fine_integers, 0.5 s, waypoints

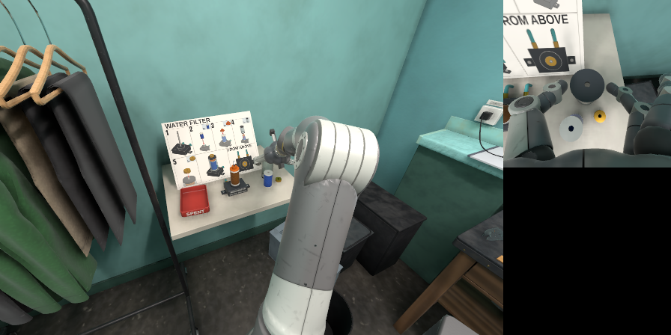R 581 -498 91, 65 -28 -71, -40 -92 0, 71, tips 0 -48 176, 30 122 159, 0 46 178, -30 122 160. Base. Head -41 33. Camera 7 99 600, 63 -54 -55, -65 -76 0
58124,-49751,9103,27100,-5621,11263,7065,0,-4790,17591,3034,12230,15861,0,4605,17830,-3034,12201,15950,0,0,0,-7092,5847

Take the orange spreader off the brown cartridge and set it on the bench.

58142,-49785,11369,27101,-5619,11264,5863,0,-3944,17591,3034,12329,15766,0,3756,17830,-3034,12536,15615,-1,0,-4,-7068,5845
